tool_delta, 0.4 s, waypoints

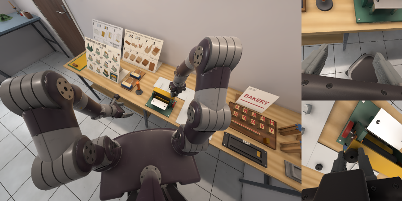R 171 608 406, 0 100 0, -97 0 -23, 27. L -165 624 297, 44 79 43, 71 -1 -70, 94. Base. Camera 754, 0 86 51, 100 0 0

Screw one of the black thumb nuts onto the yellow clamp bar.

R500499500500500486510 L500500500 B500500500
